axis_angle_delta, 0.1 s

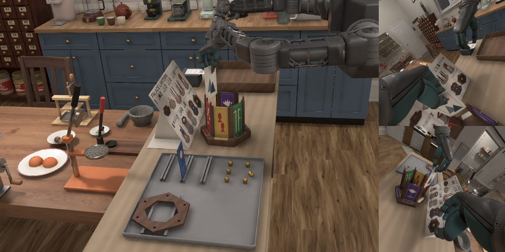R 574 -410 295, 0 0 -100, 50 87 0, 28, tips 15 26 124, 24 68 125, 6 69 125, -10 41 66. L 580 -164 311, -1 -3 -100, -78 63 -2, 0, tips 15 -37 125, 21 -50 125, 4 -51 124, -13 -51 122. Base. Camera 434 1578 988, 13 -87 -48, -99 -11 -7

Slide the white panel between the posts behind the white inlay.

right position: 0.0 0.0 0.0; gripper: 2.7; thumb: 0.0 0.0 0.0; index: 0.0 0.0 0.0; middle: 0.0 -0.1 -0.1; ring: 0.0 0.0 0.0
left position: -0.2 -0.2 -4.0; rotation: 0.93 -0.36 -0.02 1.0; thumb: 0.1 -1.7 -0.6; index: 0.0 0.5 -0.2; middle: 0.0 0.2 -0.1; ring: 0.0 0.2 -0.1
base: 0.0 0.0 0.0
